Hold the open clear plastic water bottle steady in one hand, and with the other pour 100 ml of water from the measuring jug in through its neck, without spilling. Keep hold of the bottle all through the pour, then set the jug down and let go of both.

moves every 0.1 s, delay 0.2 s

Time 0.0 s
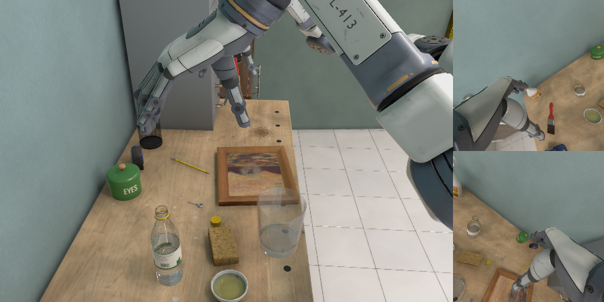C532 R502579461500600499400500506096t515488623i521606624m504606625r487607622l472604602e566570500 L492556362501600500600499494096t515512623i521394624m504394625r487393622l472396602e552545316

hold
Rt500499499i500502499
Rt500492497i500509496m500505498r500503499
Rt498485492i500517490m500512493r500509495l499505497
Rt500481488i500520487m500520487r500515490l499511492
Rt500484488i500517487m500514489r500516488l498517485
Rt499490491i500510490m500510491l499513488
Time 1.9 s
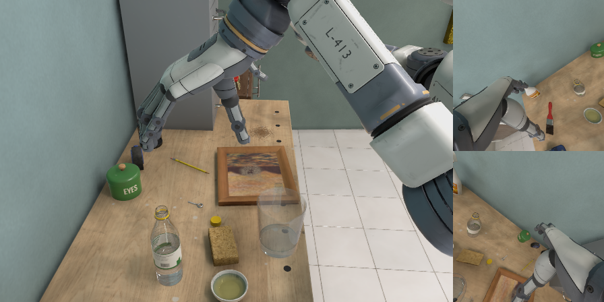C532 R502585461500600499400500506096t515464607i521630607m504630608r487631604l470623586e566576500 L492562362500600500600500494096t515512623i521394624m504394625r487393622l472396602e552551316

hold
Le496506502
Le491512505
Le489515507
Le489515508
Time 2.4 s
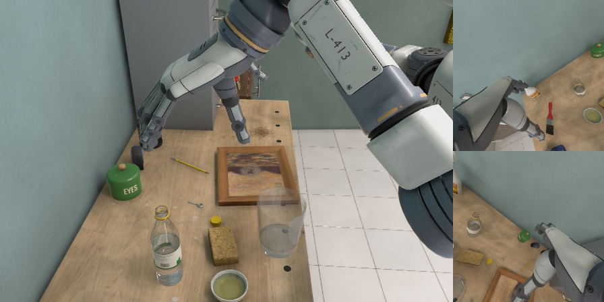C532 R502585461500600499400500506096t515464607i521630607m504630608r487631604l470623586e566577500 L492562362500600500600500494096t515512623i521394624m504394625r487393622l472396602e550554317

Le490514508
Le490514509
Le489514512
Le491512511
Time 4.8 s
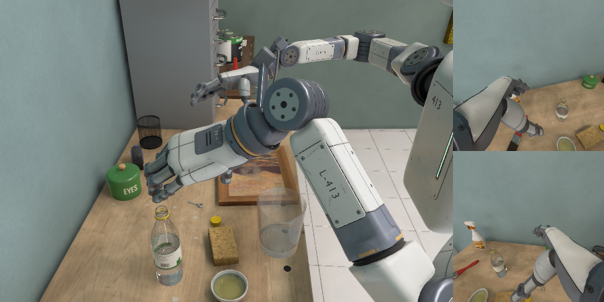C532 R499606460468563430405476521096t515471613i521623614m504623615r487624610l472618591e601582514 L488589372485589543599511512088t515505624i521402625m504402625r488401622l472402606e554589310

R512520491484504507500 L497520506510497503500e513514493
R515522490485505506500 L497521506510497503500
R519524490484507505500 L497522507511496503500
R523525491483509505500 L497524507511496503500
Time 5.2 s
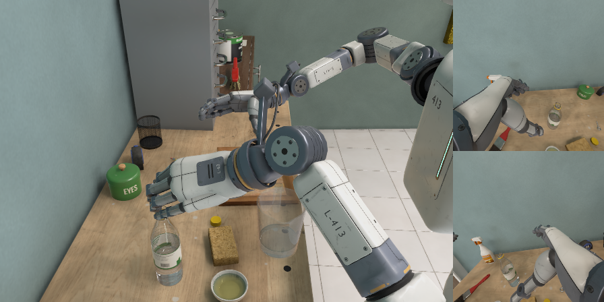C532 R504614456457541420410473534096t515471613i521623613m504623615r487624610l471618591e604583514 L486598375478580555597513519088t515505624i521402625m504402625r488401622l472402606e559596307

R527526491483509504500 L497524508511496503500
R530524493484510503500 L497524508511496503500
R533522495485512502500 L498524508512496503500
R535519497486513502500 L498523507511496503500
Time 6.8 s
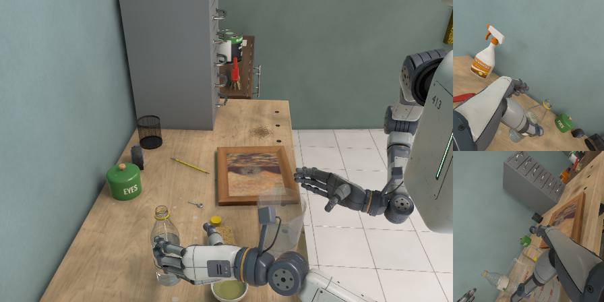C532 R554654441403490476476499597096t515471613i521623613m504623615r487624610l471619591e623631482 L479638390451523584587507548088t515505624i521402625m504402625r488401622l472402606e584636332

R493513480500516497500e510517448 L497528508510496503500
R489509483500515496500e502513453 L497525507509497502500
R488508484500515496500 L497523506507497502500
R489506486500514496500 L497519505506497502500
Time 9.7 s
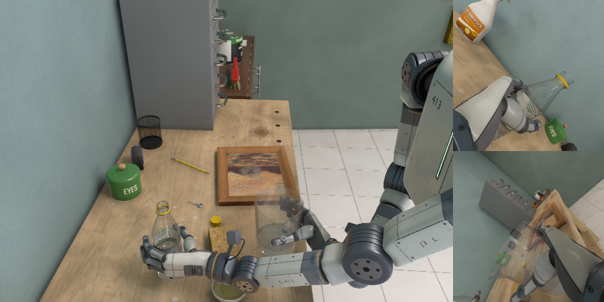C532 R532665432403500525525500597096t515470613i521623613m504623615r487624610l471619591e610642441 L462660413443500582582500557058t515491624i521418625m504416625r488416622l473411609e562627370

Ri500492505m500494504r500495504l500495505 Lt500496500i500505500m500505500r500505500
Ri500490505m500494503r500494504l501495504 Lt500501500i500505500m500505500r500505500
Ri500496502m500495504r500494504l501495504 Li500505500m500505500r500505500
Rm500495503r500494503l500496503 Li500505500m500505500r500505500
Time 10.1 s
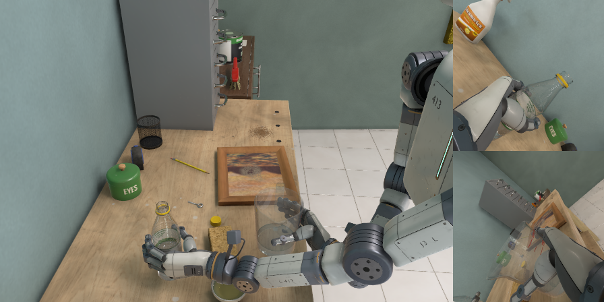C532 R532665432403500525525500597096t515470613i521615619m504616620r487618616l472612597e610642441 L462660413443500582582500557050t515488624i521424625m504423625r488422622l473411609e562627370

Rm500495503r500494503l500492505 Li500505500m500505500r500505500
Rm500494503r500495503 Li500499500m500505500r500505500
Rr500496503l500498501 Li500499500m500505500r500505500
Rm500495501r500496502l500502499 Lm500505500r500499500
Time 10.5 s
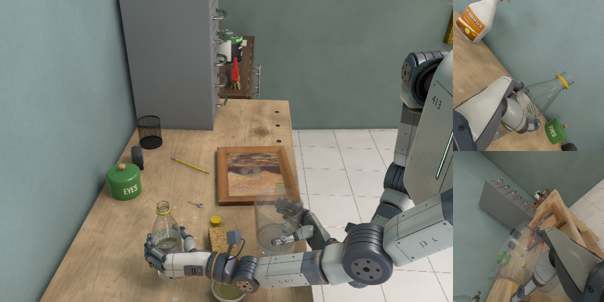C532 R532665432403500525525500597096t515470613i521615619m504609624r488610620l472605602e610642441 L462660413443500582582500557047t515491624i521428625m504429625r488427622l473411609e562627370

Rm500499500r500494501 Lm500505500
Rt500506503i500494502m500498500r500497500l500501500 Lt500494500i500502500m500501500r500501500l499498500
Rt500507504r500499500l500497502 Lt500484499i500507499m500502499l499499500
Rm500497501r500498501 Lt501476497i500511498m500505498r500503499
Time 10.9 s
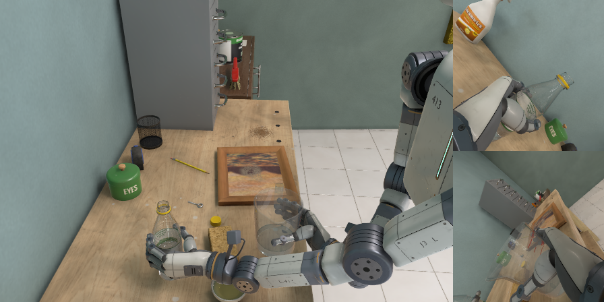C532 R532665432403500525525499597096t515471614i521613620m504607625r488606621l472607601e610642441 L462660413443500582582500557046t515491624i521427625m504432626r488427622l473411609e562627370

Rt500503501r500497501l500497502 Lt501476496i500512497m500508497r500505499l500501500
Rm500496501l500497502 Lt501477496i500515496m500511496
Rt498502501i500496502 Lt500478496m500511496r500505499
Li499513497r500505499l500502500
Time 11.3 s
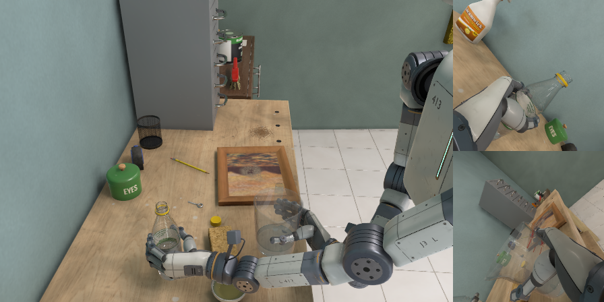C532 R532665432403500525525499597096t516476616i521611621m504606625r487606622l472605602e610642441 L462660413443500582582500557037t516484624i521431625m504433625r488429622l472411609e562627370

Rt498505502i500495502m500496500r500497501
hold
Rt499507503i500494502l501497501
Li500511498l500501500
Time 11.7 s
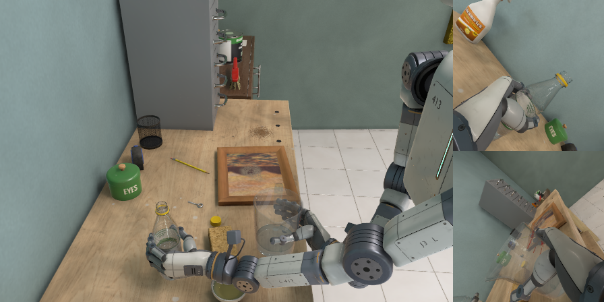C532 R532665432403500525525499597096t515475616i521610621m504606625r487605622l472604602e610642441 L462660413443500582582500557036t516484624i520432624m504434625r487430621l472413609e562627370

Rt498508504i500493503m500495501l501499500
Rt498509504i500492503m500494501r500496501l500502499
hold
Rt498509503i500490503m500492501l499502499 Lt499478496l500501500
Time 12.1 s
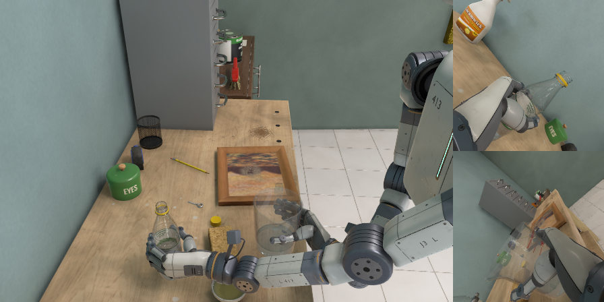C532 R532665432403500525525500597096t515476617i521611621m504606625r487606622l472604602e610642441 L462660413443500582582500557036t516484624i521432625m504434625r487430621l472414609e562627370

Rt499510503i500489503r501495501
Rt498511504m501491501
hold
Rt498512504i500489504m500490501r500494501
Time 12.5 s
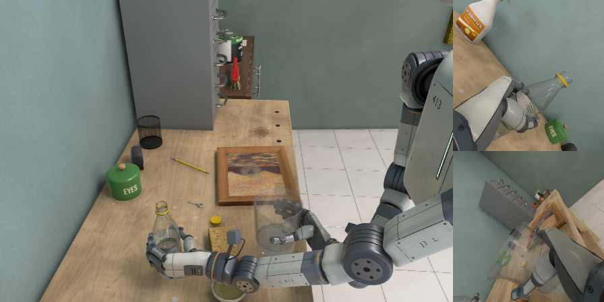C532 R532665432403500525525499597096t515478617i521610621m504606625r488606622l472606601e610642441 L462660413443500582582500557036t516484624i521432625m504434625r487430621l472415609e562627370

R499499500 L500499500
R499497500t497513504i500488504m500489501r500493502 L500498499
R499495501499498500500t497514504i500486504 L499495499
R500493501500495500500 L499492500
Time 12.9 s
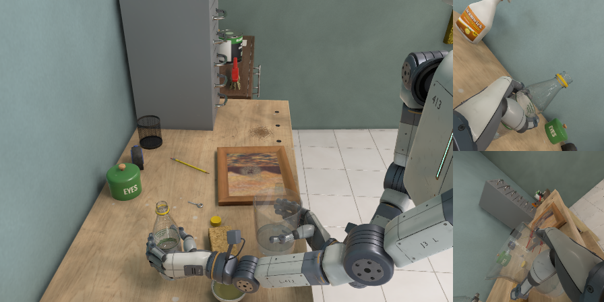C532 R531665432403500525525499597096t515478618i521610621m503606625r487605622l472606601e610642441 L462660413443500582582500557036t515484624i521432625m504434625r487430621l472415609e563628369

R499491504500493500500t499516504i500485504m501488501 L500489501e507506494
R496491507500491500500 L501486500e508507492
R491490513500488501500t499517504i499484504m501487501r501492502 L502485500e510508492
R488489519500486500500t499518505 L503484501500501500500e511508492
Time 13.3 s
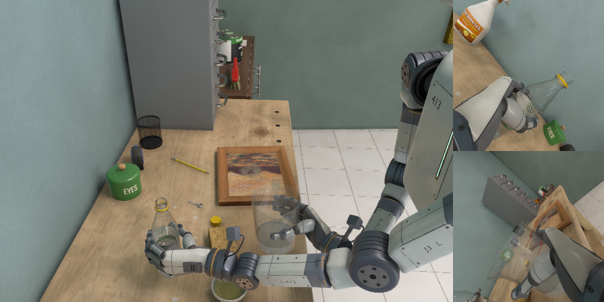C532 R530662434401501515515500599096t514478619i521610621m503606625r487606622l472606601e613642448 L462656413443500582582500557036t514484624i521432625m504434625r487430622l472415609e566631367

R485490524500485500500 L506486502499503499500e511509490
R481491529500484500500 L509485503499504498500e512508489
R478491532500484500500 L511488504499505497500e511507489
R477491534501483501500t498517505m501486502r501491502 L514489505499507497500e511506488
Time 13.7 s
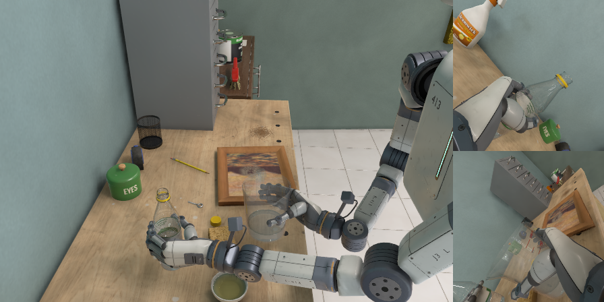C532 R524658443400501492492500600096t514478619i520609621m503606625r487606622l472606601e614639467 L465650414447502585585499553036t514484624i521432625m504434625r487430622l472415609e571634363

R477490531502484501500 L517492506499509497500
R476487527503486501500 L519494507498509496500
R475485520504488503500 L521497508498510495500
R474482516506489504500 L523498509498511495500
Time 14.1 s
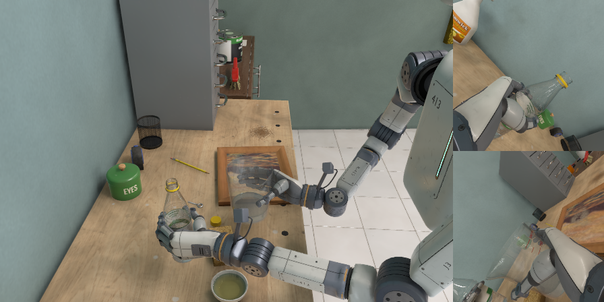C532 R513654456405500468468498595096t514478619i520609621m503606625r487605622l472606601e611630486 L473647417457507590590495543036t514484624i521432625m504434625r487430622l472415609e575637357

R474479510508490505500 L523498509498511495500
R473474504509491507500 L523498509498511495500
R472473500510493508500 L523499509498512495500e498497480
R472472498511494509500 L523498509498512495500e497496482
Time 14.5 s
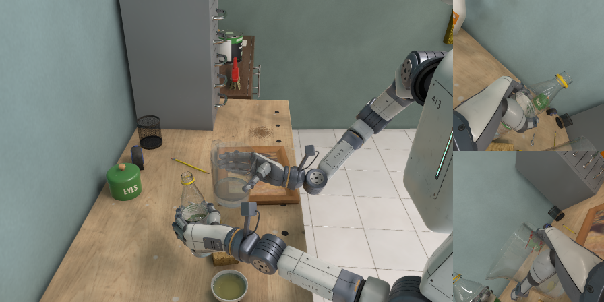C532 R502645460412496453454485588096t514478619i520609621m503606625r487605622l472606601e604624493 L484647422473512596595488528036t514484624i521432625m504434625r487430622l472415609e576637347

R472471497511493509500 L523498510498511495500e494494481
R472471497511493509500 L523498510498511495500e492492481
R472471497511493509500 L522499509498511495500
R472472497510494508500 L520499508498510496500
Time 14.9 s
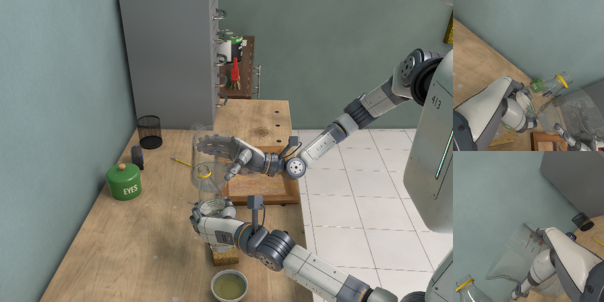C532 R489632458418493443449464578096t514478619i520609621m503606625r487605622l472606601e594621494 L494646426491517598597481512036t514484624i521432625m504434625r487430622l472415609e574634339

R475473497510494509500t498517504i500483504r501490502 L518499508498509496500
R479475496510494509500 L515499507499508496500
R485478496510496509500 L513499506499506497500
R491481495510497509500 L510499504499505498500t502479496r501505499l500501500
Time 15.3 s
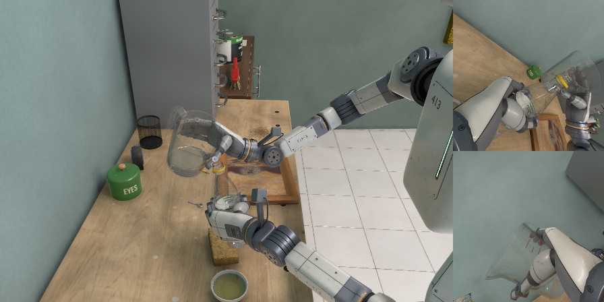C532 R478621456425493434448446566096t516478619i520609621m503606626r487605622l472606601e584618494 L503647430506519598597475499036t514484624i521432625m504434625r487430622l472415609e571631334

R497485493509498509500t496517504m502485501 L507499503499504499500
R502487492508499509500 L505499502499502499500
R506491492508499509500 L503499501
R508492494507500508500 Ll500501500
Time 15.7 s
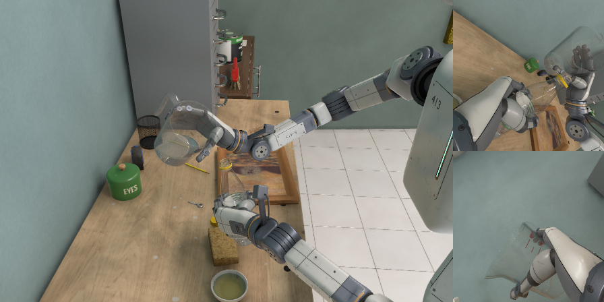C532 R476614453428492431454431556096t516478619i520609621m503606625r487605622l472606601e580615493 L506647431511520597596472494036t515483624i521432625m504434625r488430622l472416609e570630333

R507494495505500507500
R506495495505500506500
R504496496504500504500
R504497497502500503500
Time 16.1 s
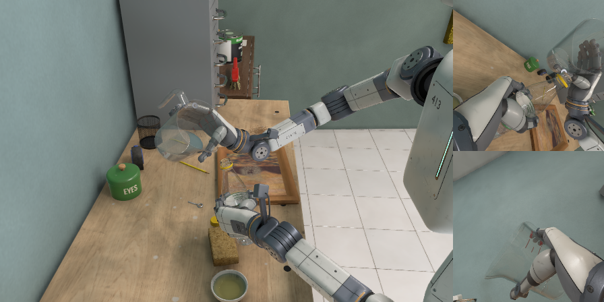C532 R479612451429491430461422549096t516478619i520609621m503606625r487605622l472606601e580615493 L507646431512520597596472494036t515483623i521432625m504434625r488430622l473417609e570630333

hold
Rt494517504r502490502
hold
hold
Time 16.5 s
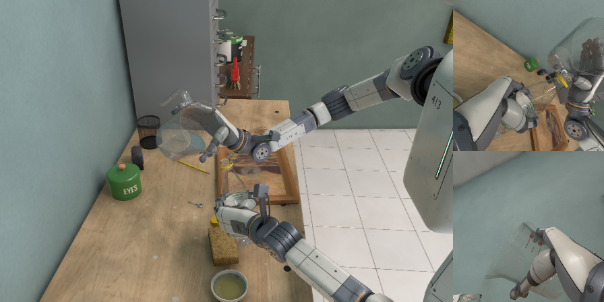C532 R480611450429491430463420548096t516478619i520609621m503606625r487605622l472606601e580615493 L507646431511520597596472494036t515483623i521432625m504434625r488430622l473417609e570630333

R500499500501500501500
hold
R501498499501499501500
R502498498502499501500
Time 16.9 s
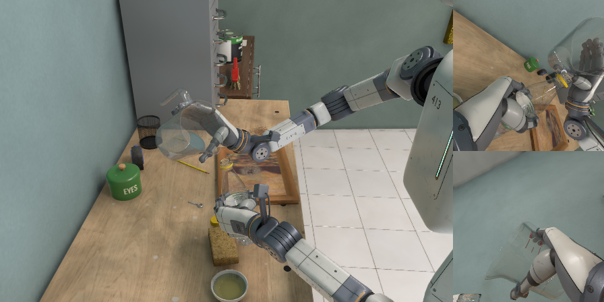C532 R480611450429491430464420547096t515478619i520608621m504606625r487605622l472606601e579615493 L507646431511520597596472494036t515483623i521432625m504434625r488430622l472417609e570630333

R502498499502499502500
R502498498502499503500
R503498498503499503500i501484505
R503497498503499503500
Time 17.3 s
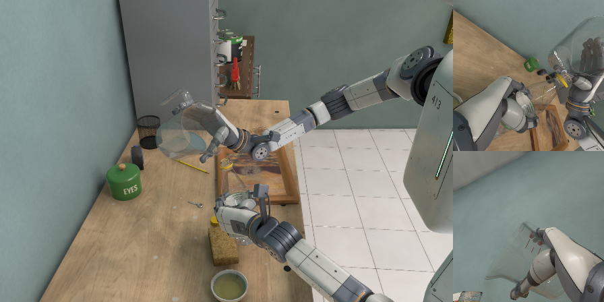C532 R480611450431491429465418545096t515478619i520608621m504606625r487605622l472606601e579615493 L507646431511520597596472494036t515483623i521432625m504434625r488430622l472417609e570630333

R503497499503499503500
R502498498503498503500
R502498498503498503500
R502498498502499502500
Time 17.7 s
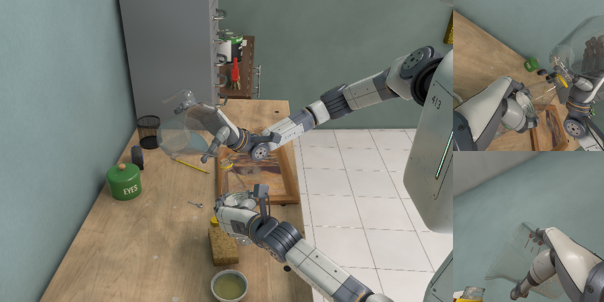C532 R482610449432491427468414540096t515478619i521609622m504606625r488605622l472606601e579614494 L507646431511520597596472494036t515483623i521432625m504434625r488430622l472417609e570630333

R502498499502500502500
R502498499502499502500
hold
hold
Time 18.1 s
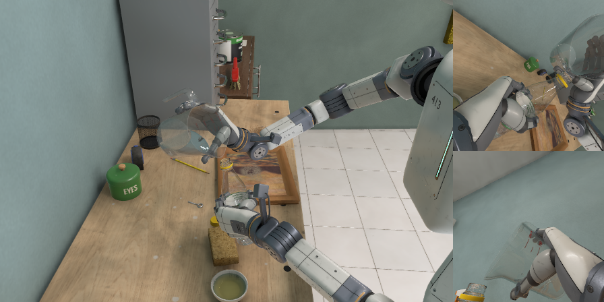C532 R482610448434492426469412537096t515478619i521609622m504606625r488605622l472606601e578614494 L507646431511520597596472494036t515483623i521432625m504434625r488430622l472417609e570630333

hold
Lt503479496m501510496l500501500
hold
hold
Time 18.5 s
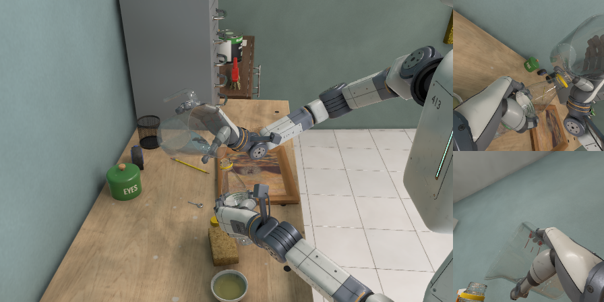C532 R482610448434492425469412537096t515478619i521609622m504606625r488605622l472606601e578614494 L507646431511520597596472494036t515483623i521432625m504434625r488430622l473418609e570630333

R501499499
hold
Lt500479497l500501500
Rt496518505i499484504m501486502
